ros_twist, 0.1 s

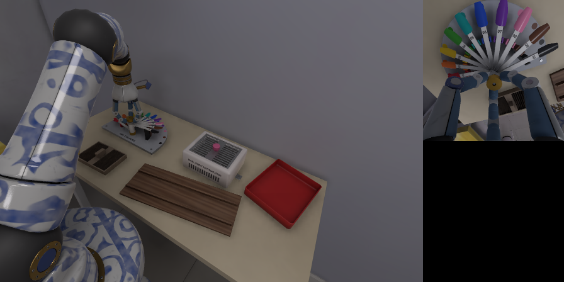R 427 431 841, 1 -1 -100, -57 -82 0, 27, tips 0 -20 146, 19 11 147, -19 11 148. Base. Camera 150 -260 1323, 57 52 -64, 72 -69 9

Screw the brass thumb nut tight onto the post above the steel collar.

twist: {linear: {x: 0.000, y: 0.000, z: 0.000}, angular: {x: 0.00, y: 0.00, z: 0.00}}
gripper: {position: 0.010}
thumb: {thumb_x: 0.000, thumb_y: 0.035, thumb_z: -0.015}
index: {index_x: -0.039, index_y: -0.021, index_z: -0.023}
middle: {middle_x: 0.040, middle_y: -0.022, middle_z: -0.022}
cmd_vel: {linear: {x: 0.000, y: 0.000}, angular: {z: 0.00}}
